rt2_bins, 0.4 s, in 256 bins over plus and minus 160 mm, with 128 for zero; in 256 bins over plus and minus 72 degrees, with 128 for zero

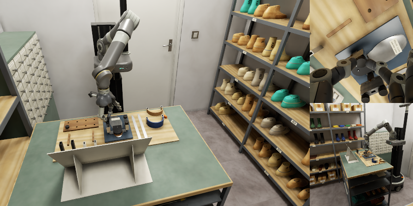R 610 -63 127, 0 0 -100, -81 59 -1, 17, tips 0 -22 176, 30 106 172, 0 19 178, -30 106 171. Base. Camera 1594 -71 858, -80 25 -55, 27 96 4

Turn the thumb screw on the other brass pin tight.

0 128 128 127 128 128 123 225 128 111 134 128 127 129 128 151 138 128 126 129 128 128 128
